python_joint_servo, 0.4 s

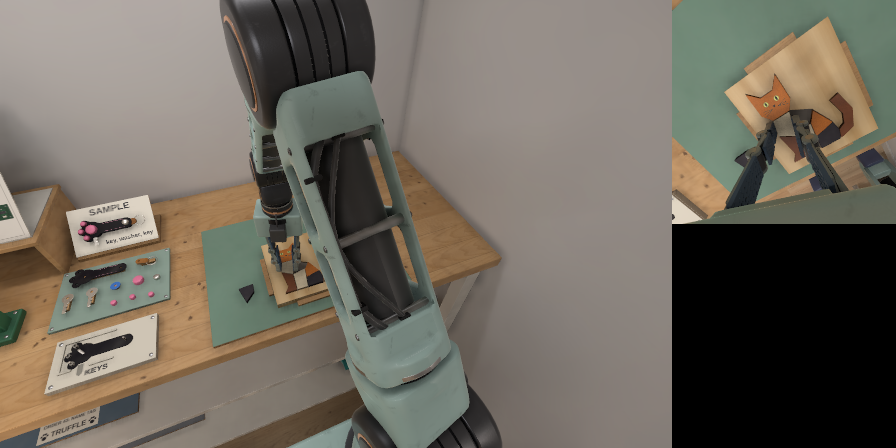R joints -12 31 -8 111 8 38 17, 484 43 47, 0 1 -100, -32 -95 -1, 28. Torso joints 396. Base. Camera -4 105 655, 66 -26 -71, -37 -93 0
arm.servo_j([-0.205, 0.542, -0.143, 1.941, 0.134, 0.670, 0.300])
arm.gripper.move(0.028)
torso.move(0.396)
base.move(0.000, 0.000, 0.000)

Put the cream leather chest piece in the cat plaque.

arm.servo_j([-0.205, 0.543, -0.143, 1.941, 0.134, 0.668, 0.300])
arm.gripper.move(0.043)
